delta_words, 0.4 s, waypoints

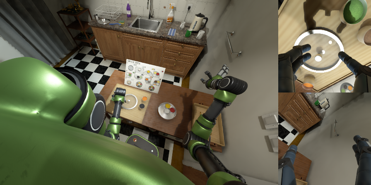R 504 478 435, 49 29 82, 51 -86 -1, 126, tips 0 -75 146, 12 74 147, -12 74 147. L -163 839 436, 3 100 0, -37 1 93, 63, tips 0 41 145, 12 -39 146, -12 -39 147. Base. Camera 1729, 0 86 52, 100 0 0

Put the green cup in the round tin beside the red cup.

R right 0t500500500i500500500m500500500 L left 111 down 15 away 23 ccw 5 tipleft 2 open 1t500500500i500500500m500500500 B500500500
